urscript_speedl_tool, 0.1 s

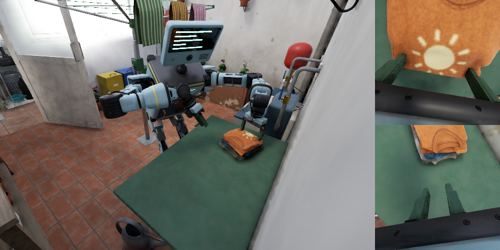R 99 472 734, 58 81 -13, 40 -41 -82, 30. L 386 566 790, -1 100 0, -59 0 81, 110. Base. Camera 1409, 2 55 84, 100 -3 0

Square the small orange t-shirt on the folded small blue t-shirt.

speedl(in_tool([0.034, -0.025, 0.048, -0.16, 0.16, -0.64]), a=5) # right
rq_move(186) # right
speedl(in_tool([0.000, 0.000, 0.000, 0.00, 0.00, 0.00]), a=5) # left
rq_move(0) # left
set_base([0.000, 0.000, 0.00])
